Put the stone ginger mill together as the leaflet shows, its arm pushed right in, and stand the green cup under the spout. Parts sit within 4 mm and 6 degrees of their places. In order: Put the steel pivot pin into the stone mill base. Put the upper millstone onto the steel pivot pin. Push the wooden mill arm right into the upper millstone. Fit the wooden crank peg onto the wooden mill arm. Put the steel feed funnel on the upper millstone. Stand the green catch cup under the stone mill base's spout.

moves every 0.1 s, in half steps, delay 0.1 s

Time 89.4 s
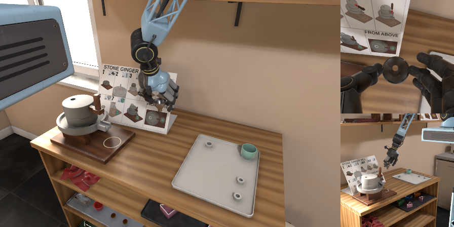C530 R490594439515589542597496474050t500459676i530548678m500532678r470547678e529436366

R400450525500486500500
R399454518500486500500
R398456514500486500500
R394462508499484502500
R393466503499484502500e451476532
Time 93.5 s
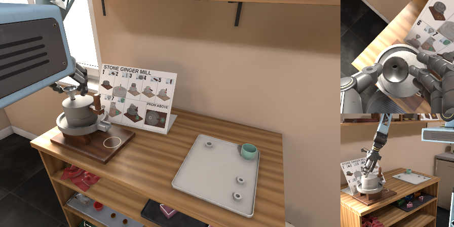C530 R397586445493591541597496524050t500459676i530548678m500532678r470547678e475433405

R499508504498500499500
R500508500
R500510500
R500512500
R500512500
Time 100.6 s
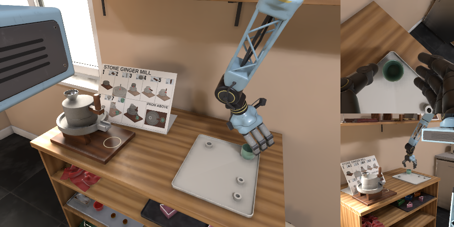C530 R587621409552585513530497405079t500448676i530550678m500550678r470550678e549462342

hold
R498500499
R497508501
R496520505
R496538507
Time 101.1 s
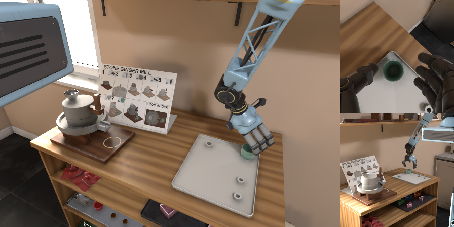C530 R587622409552585513530497405079t500448676i530550678m500550678r470550678e549463342

R497556503
R498558499
R500542500
R500522500
hold
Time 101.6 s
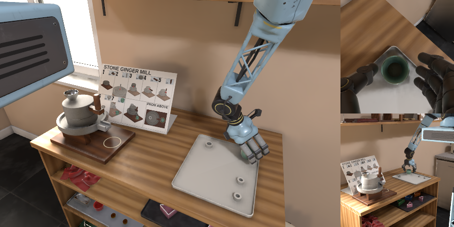C530 R586634410551585513530497405079t500448676i530550678m500550678r470550678e549474345

R498502499
hold
hold
Rt500509500m500485500
hold
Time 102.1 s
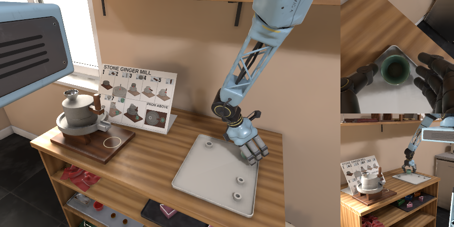C530 R586635410552585513530497405075t500449676i530550678m500548678r470550678e549475345

Rt500508500m500486500
Rm500492500
Rm500496500
Rt500503500m500495499
Rt500504500m500494499
Rt500506499m500492498
Rt500506499m500490497
Rt500507499m500489497
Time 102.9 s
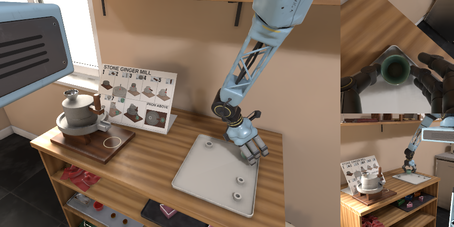C530 R586635410552585513530497405054t500457676i530550678m500534678r470550678e549475345

Rt500507499m500488497
hold
R498498499
R498488499
R500478500
R500470500
R497464501
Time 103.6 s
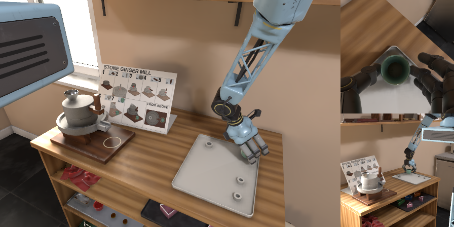C530 R586632410552585513530497405053t500457676i530550678m500533678r470550678e549471344

R487450500500496500500
R468442500500488500500e501442485
R437452499500476500500e502450482
R410474498499468502500e505472480
R399490499499464502500e507488481
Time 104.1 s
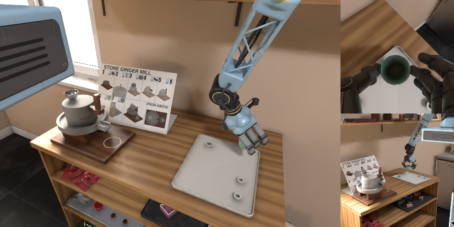C530 R579621410550585518538497408053t500457676i530550678m500533678r470550678e549461342

R399500499500462500500
R396504500500462500500
R396506500500462500500
R396506500499462502500
R397508498501462503500
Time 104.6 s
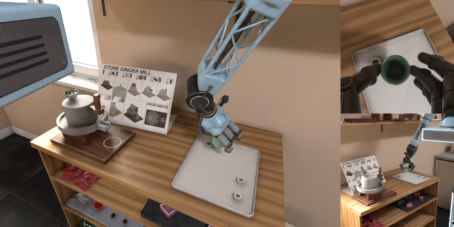C530 R551620411542585533567496426053t500457676i530550678m500533678r470550678e550460339

R399508499502462501500
R399510499500462500500e501520504
R398508501499462502500
R398508501499462502500
R401508500502462501500
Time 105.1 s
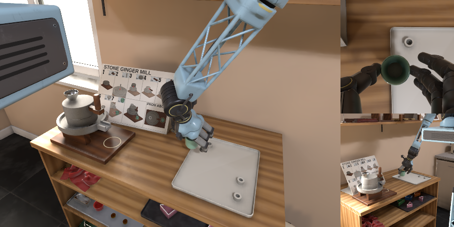C530 R524622411527585545589496454053t500457676i530550678m500533678r470550678e550463341

R398508501502462501500
R398508501499462502500
R398508501499462502500
R398508501499462502500
R400506502499464502500
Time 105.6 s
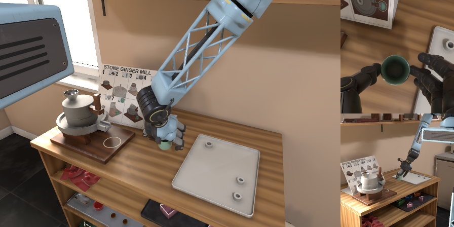C530 R496625411510585552599496487053t500457676i530550678m500533678r470550678e546468350

R400506502500462500500
R400508502500462500500
R399508503499462502500
R399508503499464502500e468516550
R404506501499464502500
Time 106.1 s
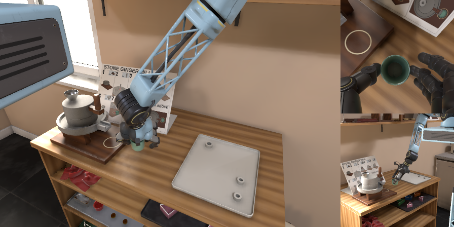C530 R469627412492585552598496522053t500457676i530550678m500533678r470550678e539472363

R413506502500466500500
R436504501500476500500
R457502502499484502500
R479500499
hold
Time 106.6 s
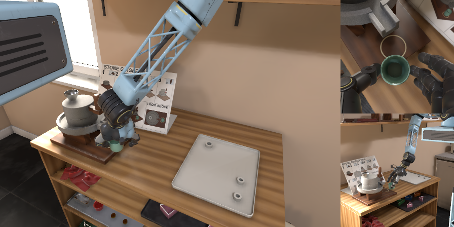C530 R449628412479585548589496546053t500457676i530550678m500533678r470550678e530474375

R500500500
hold
R499500502
R497500508
R492500516
R486502527
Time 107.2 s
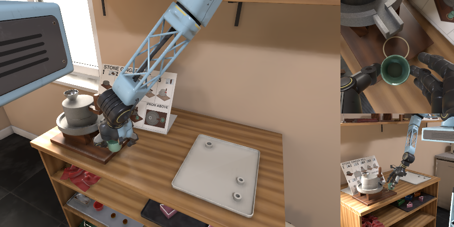C530 R448628412478585548589497546053t500457676i530550678m500533678r470550678e529474376

R481504536
R478504539
R480504540
R481504536
R486506529
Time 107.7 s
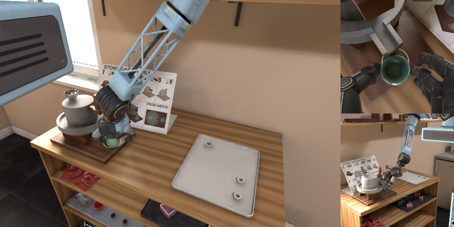C530 R442630423478585548589497546053t500457676i530550678m500533678r470550678e522474384

R490506518
R496506507
R499504502
hold
hold
